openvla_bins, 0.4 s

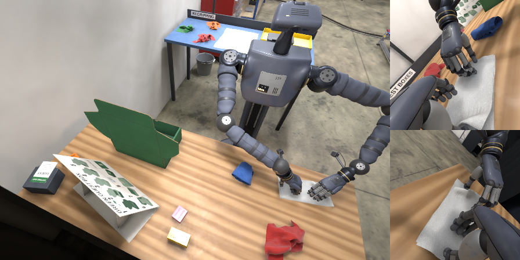R 479 291 1007, -3 65 76, 98 15 -9, 34, tips 15 22 125, 21 71 126, 4 71 125, -12 72 122, -28 74 109. L 612 310 982, -24 70 67, 88 -13 46, 63, tips 15 -8 125, 21 -86 125, 4 -86 125, -13 -86 122, -27 -89 109. Base. Camera 962, 2 -65 -76

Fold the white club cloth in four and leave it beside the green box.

128 128 128 128 128 128 91 127 128 128 128 128 127 128 128 129 128 128 128 128 128 128 136 127 129 128 128 128 170 128 128 128 128 128 128 128 128 128 128 128 128 128 128 128 128 128 128
